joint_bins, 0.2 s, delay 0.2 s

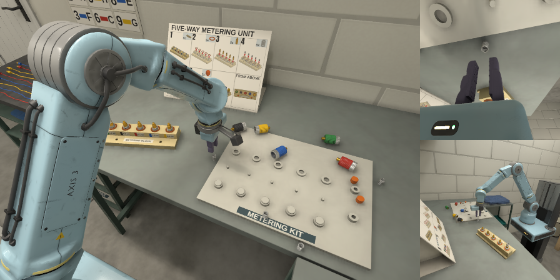R joints 6 33 -4 101 -11 52 -115, 567 -81 65, 1 0 -100, -100 0 -1, 19. Torso joints 446. Base. Camera 118 -313 599, 63 33 -70, 42 -91 -5

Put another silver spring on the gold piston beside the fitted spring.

128 129 128 129 128 127 128 68 128 128 128 128
